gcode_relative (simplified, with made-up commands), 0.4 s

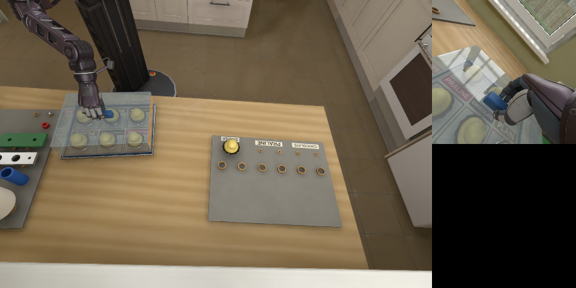R 520 -540 119, 0 0 -100, 67 -74 0, 24, tips 12 21 105, 18 58 105, 3 57 105, -10 57 102, -23 56 92. Base. Camera 1081 -727 770, -22 43 -87, 82 56 7

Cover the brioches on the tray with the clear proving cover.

G91 G1 X0.0 Y-0.1 Z61.2 A0.0 B0.0 C0.0 S54.8
M100 (thumb) 0.3 -7.5 0.0
M100 (index) -0.1 7.1 0.0
M100 (middle) 0.0 9.0 0.1
M100 (ring) 0.0 9.2 0.2
M100 (little) -0.6 10.5 0.1
